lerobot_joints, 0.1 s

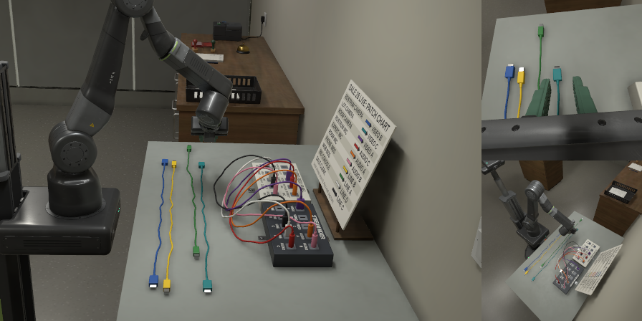R joints -17 29 99 60 54 68, 436 244 996, 0 73 -68, 100 0 0, 30. Torso joints 475. Base. Camera 369 -1478 1664, 9 91 -39, 100 -8 6
{"j1.pos": -16.9, "j2.pos": 29.3, "j3.pos": 99.1, "j4.pos": 60.3, "j5.pos": 54.1, "j6.pos": 67.9, "grip.pos": 27, "t1.pos": 475.3, "forward.pos": 0.0, "left.pos": 0.0, "turn_left.pos": 0.0}

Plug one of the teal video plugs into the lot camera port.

{"j1.pos": -15.2, "j2.pos": 34.6, "j3.pos": 102.3, "j4.pos": 69.9, "j5.pos": 53.8, "j6.pos": 55.1, "grip.pos": 27, "t1.pos": 475.4, "forward.pos": 0.0, "left.pos": 0.1, "turn_left.pos": 0.0}
